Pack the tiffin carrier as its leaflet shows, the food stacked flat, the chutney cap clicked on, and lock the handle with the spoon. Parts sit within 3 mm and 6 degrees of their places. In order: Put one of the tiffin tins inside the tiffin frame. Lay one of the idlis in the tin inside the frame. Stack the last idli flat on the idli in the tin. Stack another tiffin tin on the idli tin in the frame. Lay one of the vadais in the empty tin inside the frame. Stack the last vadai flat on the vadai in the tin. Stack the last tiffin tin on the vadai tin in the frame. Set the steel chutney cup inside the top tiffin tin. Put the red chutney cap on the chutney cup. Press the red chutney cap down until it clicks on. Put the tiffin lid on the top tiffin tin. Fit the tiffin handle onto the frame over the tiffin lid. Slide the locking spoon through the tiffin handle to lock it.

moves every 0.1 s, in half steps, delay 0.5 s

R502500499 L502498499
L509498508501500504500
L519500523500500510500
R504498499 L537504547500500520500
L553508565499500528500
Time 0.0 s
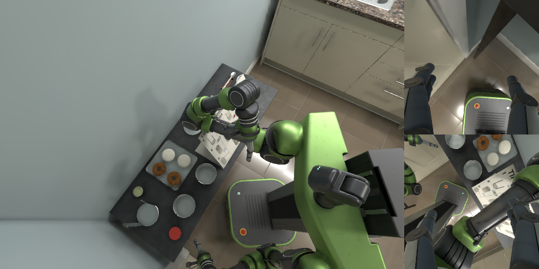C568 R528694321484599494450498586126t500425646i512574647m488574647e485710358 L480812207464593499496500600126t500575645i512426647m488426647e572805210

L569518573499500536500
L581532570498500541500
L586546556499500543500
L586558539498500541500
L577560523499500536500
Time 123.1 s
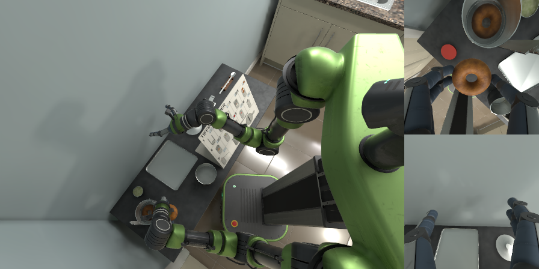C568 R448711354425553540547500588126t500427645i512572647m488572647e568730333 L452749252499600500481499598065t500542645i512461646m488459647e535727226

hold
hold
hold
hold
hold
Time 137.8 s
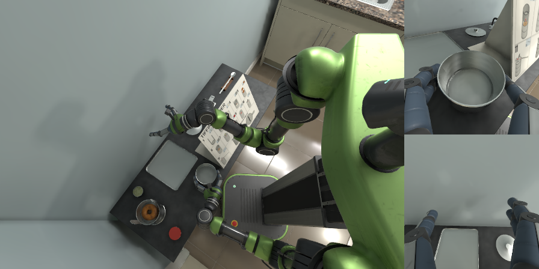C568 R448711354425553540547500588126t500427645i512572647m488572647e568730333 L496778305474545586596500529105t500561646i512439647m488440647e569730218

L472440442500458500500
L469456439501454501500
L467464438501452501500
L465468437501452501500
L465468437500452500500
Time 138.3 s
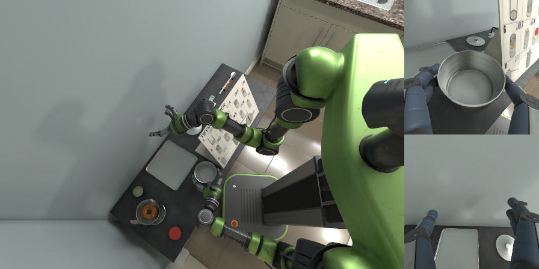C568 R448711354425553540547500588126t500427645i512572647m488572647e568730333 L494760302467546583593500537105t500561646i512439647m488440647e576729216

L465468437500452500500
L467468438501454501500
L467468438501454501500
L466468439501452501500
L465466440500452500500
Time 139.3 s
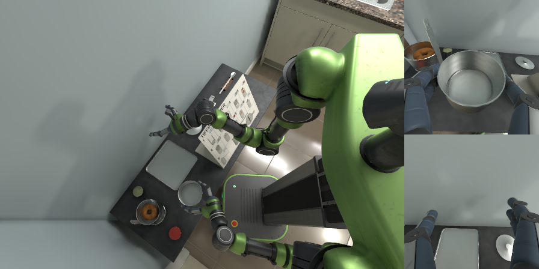C568 R448711354425553540547500588126t500427645i512572647m488572647e568730333 L478745274422545542548500588105t500561646i512439647m488440647e596722213

L465466440499454501500
L463466439499454501500
L462466440501454501500
L463468442501454501500
L466468445501454501500
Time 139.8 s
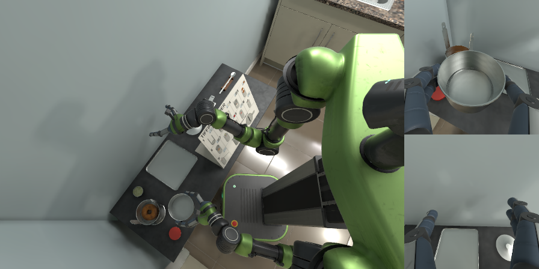C568 R448711354425553540547500588126t500427645i512572647m488572647e568730333 L469738260412546513514500599105t500561646i512439647m488440647e598721211

L470472452500460500500
L476478459500468500500
L483484469500478500500
L490490480500484500500
L495492488
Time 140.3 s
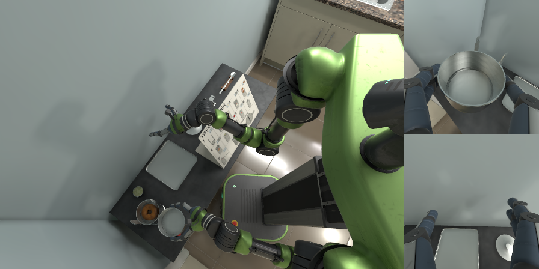C568 R448711354425553540547500588126t500427645i512572647m488572647e568730333 L462732248412545485483500599105t500561646i512439647m488440647e593723210

hold
hold
hold
hold
L490500512499500501500
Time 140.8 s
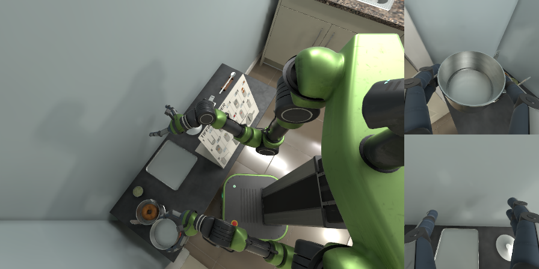C568 R448711354425553540547500588126t500427645i512572647m488572647e568730333 L457728240417545468464499593105t500561646i512439647m488440647e587725212

L472500526
L445502547
L425502560499500501500
L417504570
L420502567499500501500
L434502558
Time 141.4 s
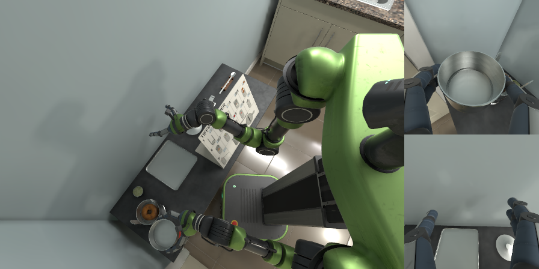C568 R448711354425553540547500588126t500427645i512572647m488572647e568730333 L455728242417545467463500593105t500561646i512439647m488440647e585726212

L445502547
L454502539
L460504534
L471510524
L482520516
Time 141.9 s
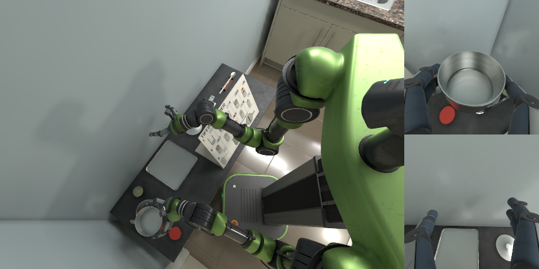C568 R448711354425553540547500588126t500427645i512572647m488572647e568730333 L437729256417544466463501593105t500561646i512439647m488440647e565730220

L493528507
L498534504
L503538500
L503538500
L501534499
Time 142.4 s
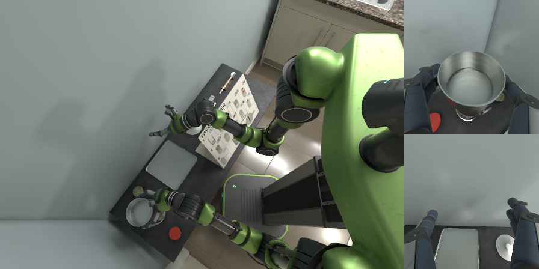C568 R448711354425553540547500588126t500427645i512572647m488572647e568730333 L429732262417544466463501593105t500561646i512439647m488440647e556730224

L501526499
L501516499
hold
hold
hold
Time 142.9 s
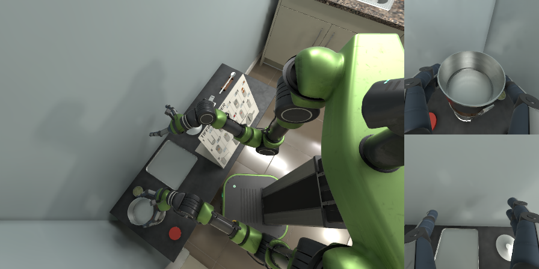C568 R448711354425553540547500588126t500427645i512572647m488572647e568730333 L429740262417544467463500593105t500561646i512439647m488440647e557730224

hold
L506506500
L507514499
L510524499
L507526499
L504524499
L501518499
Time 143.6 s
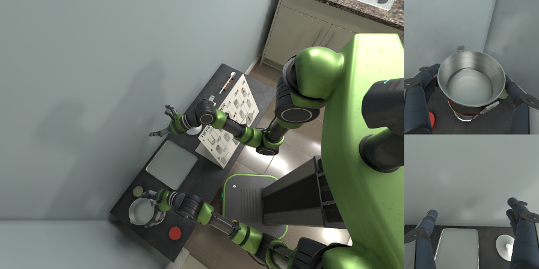C568 R448711354425553540547500588126t500427645i512572647m488572647e568730333 L429742262417544467463501593105t500561646i512439647m488440647e557730224

L501514499
L501510499
hold
hold
hold
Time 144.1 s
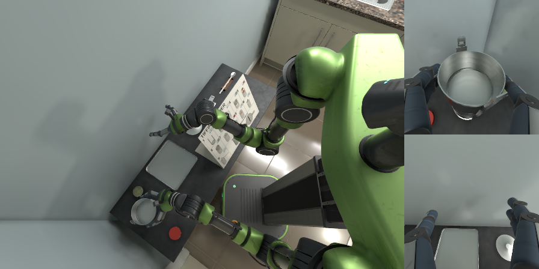C568 R448711354425553540547500588126t500427645i512572647m488572647e568730333 L430747262417544467463501593105t500561646i512439647m488440647e559730223

L503500500t500493501i500506501m500506501
Lt500499500i500500501m500500501
Lt500501500i500498500m500498500
Lt500503500i500497500m500497500
Lt500504501i500497500m500497500
Lt500508500i500493500m500492500
Lt500508500i500493500m500491500
Li500495500
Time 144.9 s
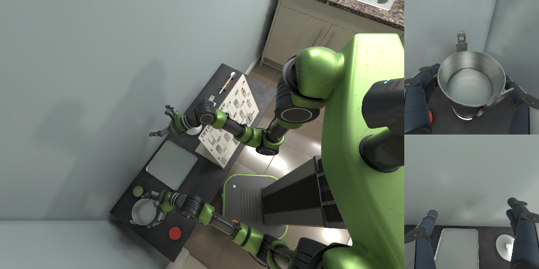C568 R448711354425553540547500588126t500427645i512572647m488572647e568730333 L430749262417544467463501593110t500564646i512436647m488437647e559730223

hold
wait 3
R494510484496502496500t500509500i500492500m500492500 L515486505
R484524468495502491500t500512500i500488500m500488500 L532474511
R469544445491502484500t500512500i500489500m500489500 L554452521
R457558426487502480500t500511499i500490499m500490499 L570436523
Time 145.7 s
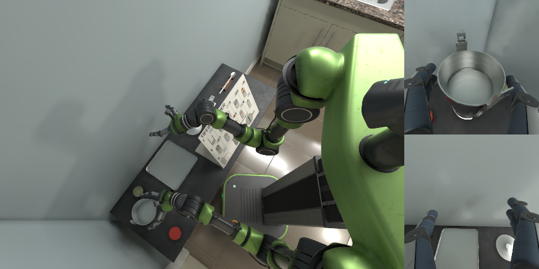C568 R448711354425553540547500588126t500427645i512572647m488572647e568730333 L430749262417544467463501593126t500573646i512428647m488428647e559730223

R447570413484502474500t500511500i500489500m500490500 L584426518
R445576407482504471500t500512500i500489500m500489500 L589428500501500499500
R443578405482504471500t500512500i500488500m500488500 L588456463502500496500
R443578405482504471500t500505500i500489500m500489500 L580488427503500494500
R445576404483502472500t500505500i500495500m500496500 L574514403502500493500
R445576404483502472500t500501500i500500499 L571524394503500492500
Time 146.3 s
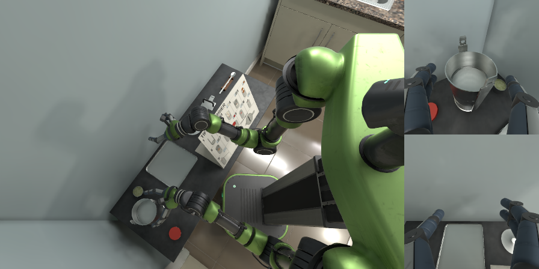C568 R442719345432562538549501587096t500443645i512557647m488557647e561730333 L439740266417544467463501593126t500573646i512428647m488428647e564730219

R443576405482502471500t500508500i500496500m500495500 L568524397503500492500
R442578407482502471500t500502500i500498500m500497500 L564524404503500494500
R443578408482502471500t500508499i500493500m500494499 L553520419502500496500
R443578408480502472500t500499500i500499500m500500499 L543516434502500496500
R446576411481504474500t500498500i500501500m500501500 L532512452
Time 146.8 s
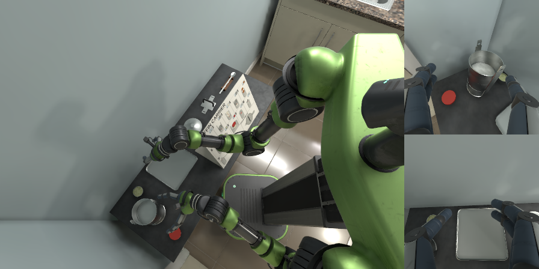C568 R429739322450581530552501585071t500456646i512543647m488544647e544728330 L458736252418548468464500593126t500573646i512428647m488428647e582727208

R447572415483504475500 L523506468
R454562426485502478500 L512504484
R463550439487502482500
R475536458491500487500
R486524472493500493500
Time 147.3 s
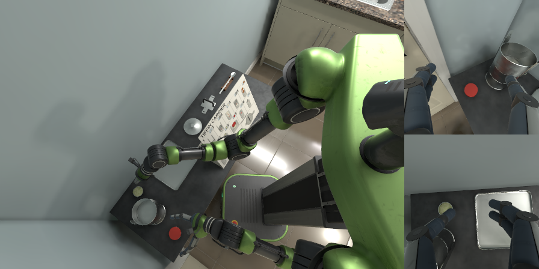C568 R418755304468593520554500584061t500461645i512539647m488539646e526721324 L469740236420552469464500593126t500573646i512428647m488428647e601719208

R492510485
hold
hold
hold
hold
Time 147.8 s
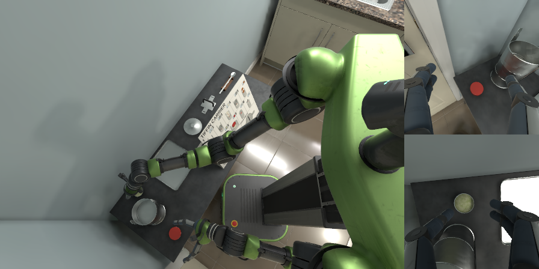C568 R409767289483598512556500583066t500458645i512541647m488541647e512712319 L470741233421552469464500593126t500573646i512428647m488428647e604718210

hold
L503498500
R501500504
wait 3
R500516500499500499500
R499534499
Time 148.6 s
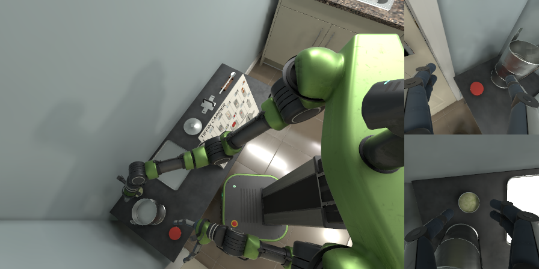C568 R408768288484598511555500583066t500458645i512541647m488541647e511711319 L471741233421552469464500593126t500573646i512428647m488428647e604718210

R494554497
R492558497
R492550497
R493534498500500500500
R497518500
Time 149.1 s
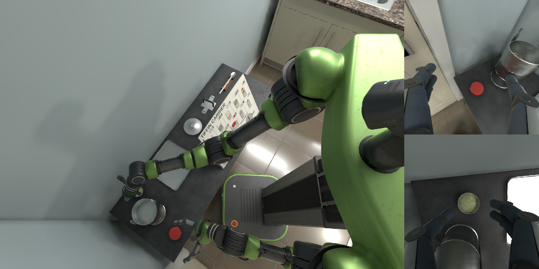C568 R408771288484598510555500583066t500458645i512541647m488541647e510711319 L471741233421552469464500593126t500573646i512428647m488428647e604718210

hold
hold
hold
Rt500504500i500496500m500496500
Rt500507500i500494500m500494500
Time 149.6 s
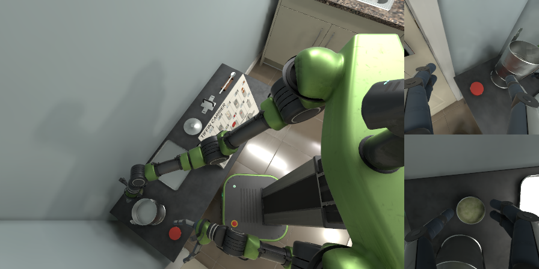C568 R406781288485598510555500583066t500458645i512541647m488541647e506708318 L471741233421552469464500593126t500573646i512428647m488428647e604718209

Rt500504500i500497500m500497500
Rt500503500i500497500m500497500
Rt500505500i500495500m500495500
hold
Rt500499500i500495500m500495500
Rt500505499
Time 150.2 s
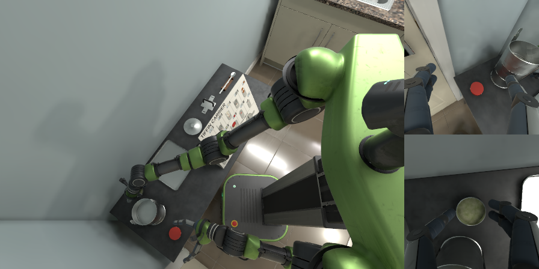C568 R406781288485598510555500583057t500463645i512537647m488537647e506707318 L471741233421552469464500593126t500573646i512428647m488428647e604718209

Rt500510498i500494499m500493499
Rt500515497i500492498m500492498
Ri500491498m500491498
Rt500514497i500489498m500489498
Rt500513497
hold
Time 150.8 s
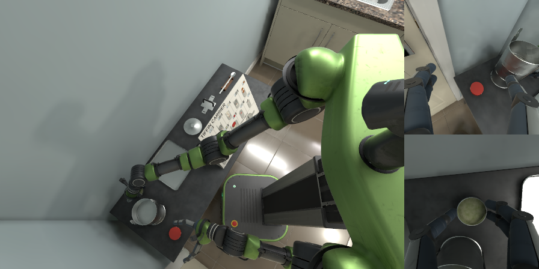C568 R406781288485598510555500583048t500467645i512532647m488532647e506708318 L471741233421552469464500593126t500573646i512428647m488428647e604718209

Ri500490498
hold
R503494500
R507480502t500512498m500490498
R511458503
R518430505
R522404504500496500500
R524384497500490500500t500511497i500491498
R523376490500484500500
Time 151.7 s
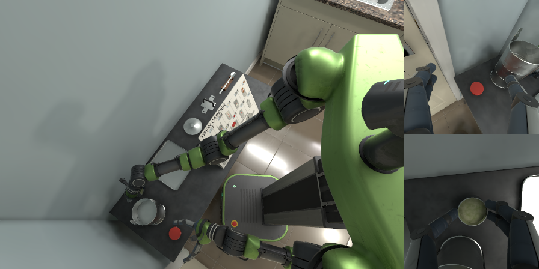C568 R406780288485598510555500583047t500468645i512532646m488532647e507708318 L471741233421552469464500593126t500573646i512428647m488428647e604718209

R519372482500478500500
R518374478501476499500
R517372477501474499500
R518374473500472500500t500513498i500489498m500489498
R524378464500470500500
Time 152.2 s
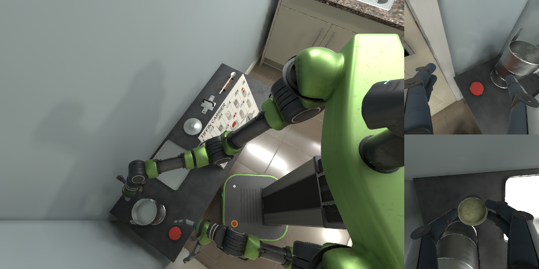C568 R410760287484598509551501586047t500468645i512532646m488532647e512712319 L471741233421552469464500593126t500573646i512428647m488428647e604718210

R533390453499468499500t500513497
R546416431500468500500t500512497i500490498
R558450415500468500500m500490498
R567486401500470500500t500511498i500491498
R570510396500472497500
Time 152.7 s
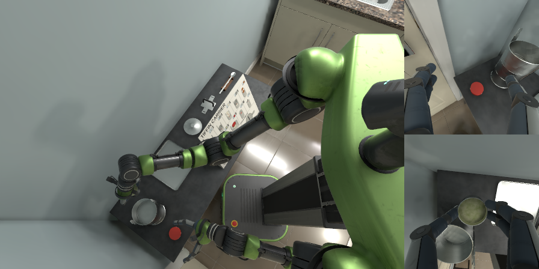C568 R415731281482598506532500595047t500468645i512532646m488532647e508709317 L471741233421552469464500593126t500573646i512428647m488428647e604718210

R570522396499474499500
R568526397500476500500t500511498
R567526401500476500500
R564524407500478500500
R555520420499480499500
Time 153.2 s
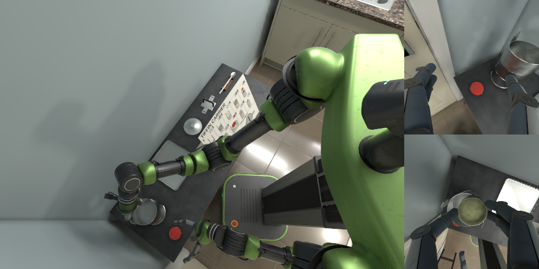C568 R427724261481598502509500600047t500468645i512532646m488532647e510708310 L471741233421552469464500593126t500573646i512428647m488428647e604718209

R545516437499484499500
R530510456497488500500
R523506471499492501500
R512502486
hold
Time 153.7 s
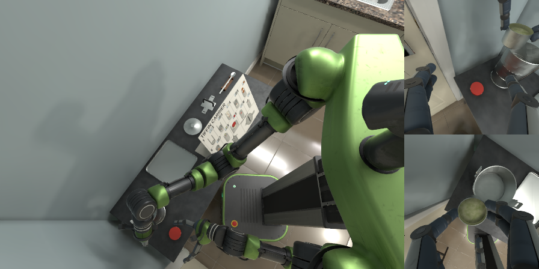C568 R439729242481598499494500600047t500468645i512532646m488532647e516710302 L471741233421552469464500593126t500573646i512428647m488428647e604718210

R503498500
hold
hold
R494498517
R481498536
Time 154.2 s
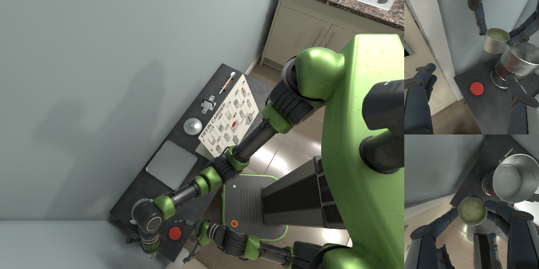C568 R444731235481598498488500599047t500468645i512532646m488532647e518710300 L471741233421552469464500593126t500573646i512428647m488428647e604718210

R465498562
R454498580
R446498592
R446500595
R452504584
R461512568
R477522543
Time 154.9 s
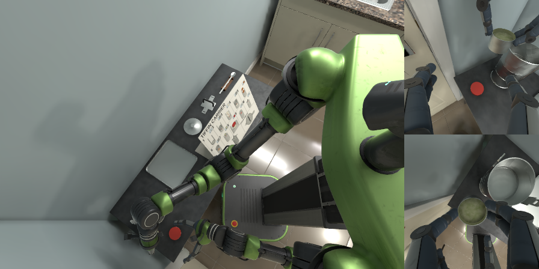C568 R438731244481598497488500599047t500468645i512532646m488532647e515710303 L471741233421552469464500593126t500573646i512428647m488428647e604718210

R489530521
R500536506
R501538501
R503540500
R503540500
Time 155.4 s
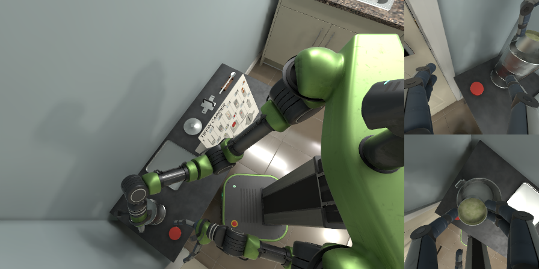C568 R428734260481598497488500599047t500468645i512532646m488532647e511709310 L471741233421552469464500593126t500573646i512428647m488428647e604718210

R504534502
R503524503
R503514503
R501504501
hold
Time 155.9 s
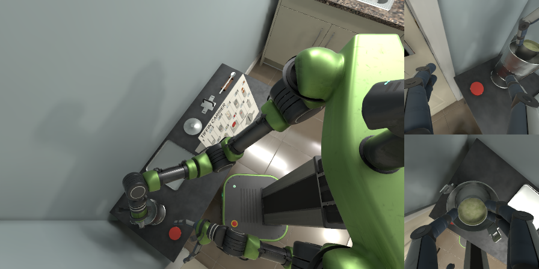C568 R428742261482598498488500599047t500468645i512532646m488532647e513711311 L471741233421552469464500593126t500573646i512428647m488428647e604718209

hold
hold
Rt500496500i500502500m500501500
Rt500495501
Rt500494501i500503501m500502500
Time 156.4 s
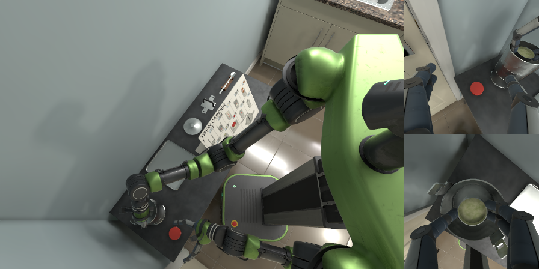C568 R428746261481598498488500599047t500468645i512532646m488532647e514712311 L471741233421552469464500593126t500573646i512428647m488428647e604718210

Ri500501500
Rt500501500m500501500
Rt500503499i500499500m500499500
Rt500504499i500499500
Rm500498500
Rm500499500
hold
